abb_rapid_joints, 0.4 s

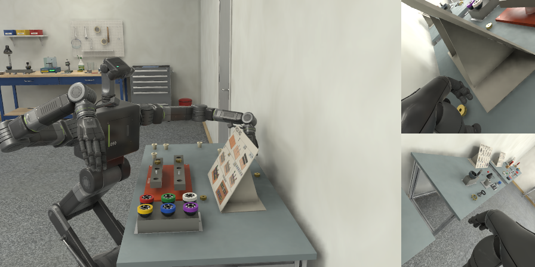R joints 132 71 -94 101 -104 96 -128, 474 -430 321, 0 0 -100, 88 -47 0, 96, tips 15 -12 123, 21 106 124, 4 106 125, -13 107 122, -28 104 102. L joints 85 67 -80 63 120 -72 -68, 526 464 69, 0 0 -100, -53 84 0, 46, tips 15 -16 124, 23 -77 126, 6 -77 126, -10 -40 66, -21 -39 60. Torso joints 226. Base. Camera 1376 -1135 706, -56 79 -26, 81 58 -1
T_ROB_R: MoveAbsJ [132.1,71.2,-94.0,100.8,-103.7,96.3,-127.8], vmax, fine, tool0;
T_ROB_R: g_MoveTo 96.0;
T_ROB_R: Set_thumb [15.0,-12.0,123.1];
T_ROB_R: Set_index [21.1,105.6,124.2];
T_ROB_R: Set_middle [4.0,106.3,125.3];
T_ROB_R: Set_ring [-12.5,106.7,121.6];
T_ROB_R: Set_little [-28.1,104.4,102.2];
T_ROB_L: MoveAbsJ [84.6,67.3,-79.6,63.3,120.3,-72.1,-68.1], vmax, fine, tool0;
T_ROB_L: g_MoveTo 45.5;
T_ROB_L: Set_thumb [15.1,-16.4,124.4];
T_ROB_L: Set_index [23.4,-76.7,125.9];
T_ROB_L: Set_middle [6.1,-77.2,125.7];
T_ROB_L: Set_ring [-9.7,-39.9,65.9];
T_ROB_L: Set_little [-20.9,-38.7,60.0];
Set_torso [226.2];
Set_base [0.0,0.0,0.0];

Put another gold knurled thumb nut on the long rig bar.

T_ROB_R: MoveAbsJ [132.1,71.3,-94.0,100.9,-103.7,96.4,-127.8], vmax, fine, tool0;
T_ROB_L: MoveAbsJ [86.1,56.6,-78.6,49.1,116.5,-70.4,-64.4], vmax, fine, tool0;
T_ROB_L: g_MoveTo 45.6;
T_ROB_L: Set_thumb [15.2,-16.2,124.4];
T_ROB_L: Set_index [23.4,-76.8,125.8];
T_ROB_L: Set_middle [6.1,-77.2,125.6];
T_ROB_L: Set_ring [-9.8,-40.1,65.2];
T_ROB_L: Set_little [-20.6,-38.6,60.1];
